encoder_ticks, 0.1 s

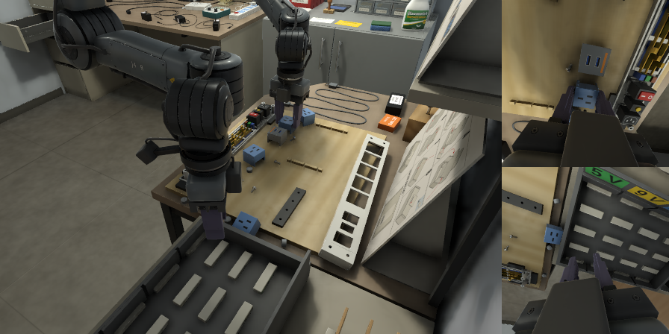R joints -5 3 4 97 68 -94 -101, 350 -360 124, 0 0 -100, 50 -87 0, 31. L joints -11 17 -34 96 -33 -75 -21, 257 106 43, 0 0 -100, -100 0 0, 42. Torso joints 647. Base. Camera 594 -638 531, -41 66 -63, 86 51 -3
1989,2087,2091,3148,2817,975,899,31,1928,2241,1665,3141,1670,1192,1810,42,647,0,0,2048

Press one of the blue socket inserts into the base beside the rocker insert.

1989,2087,2091,3148,2817,975,899,31,1927,2240,1666,3142,1668,1191,1810,30,647,0,0,2048
